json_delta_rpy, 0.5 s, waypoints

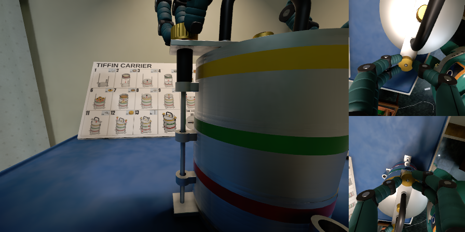R 393 -102 220, 0 1 -100, -82 -58 -1, 17, tips 0 -17 145, 12 17 146, -12 16 146. L 329 55 220, 1 1 -100, -81 -58 -1, 17, tips 0 18 145, 12 -16 146, -12 -17 146. Base. Head 16 11. Camera 190 26 152, 94 28 -18, 28 -96 0

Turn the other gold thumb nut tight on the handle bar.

{"right": {"position": {"x": -0.1, "y": -2.2, "z": 0.0}, "rotation": {"roll": -0.2, "pitch": 0.2, "yaw": -55.1}, "grip": 0.03, "thumb": {"thumb_x": 0.0, "thumb_y": -1.2, "thumb_z": 0.2}, "index": {"index_x": 0.0, "index_y": 1.0, "index_z": 0.1}, "middle": {"middle_x": 0.0, "middle_y": 1.2, "middle_z": 0.3}}, "left": {"position": {"x": 0.3, "y": 1.2, "z": 0.1}, "rotation": {"roll": 0.3, "pitch": 0.5, "yaw": -55.7}, "grip": 0.13, "thumb": {"thumb_x": 0.0, "thumb_y": 1.3, "thumb_z": 0.3}, "index": {"index_x": 0.0, "index_y": -1.0, "index_z": 0.0}, "middle": {"middle_x": 0.0, "middle_y": -0.8, "middle_z": 0.2}}}
